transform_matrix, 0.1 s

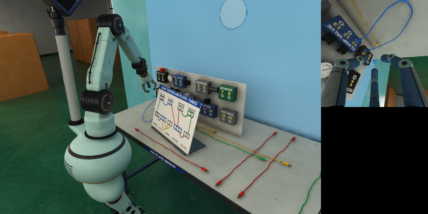R 498 239 233, 47 24 -85, -52 85 -4, 36, tips 0 -26 147, 22 13 147, -23 13 147. Base. Camera -376 -929 738, 58 71 -41, 75 -66 -7
matrix: -0.712 -0.522 0.469 0.498 -0.463 0.852 0.245 0.239 -0.527 -0.043 -0.848 0.233; gripper: 0.036; thumb: 0.000 -0.026 0.147; index: 0.022 0.013 0.147; middle: -0.023 0.013 0.147
base: 0.000 0.000 0.000

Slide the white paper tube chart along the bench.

matrix: -0.814 -0.398 0.424 0.486 -0.340 0.917 0.209 0.225 -0.472 0.026 -0.881 0.249; index: 0.023 0.014 0.147; middle: -0.023 0.014 0.147
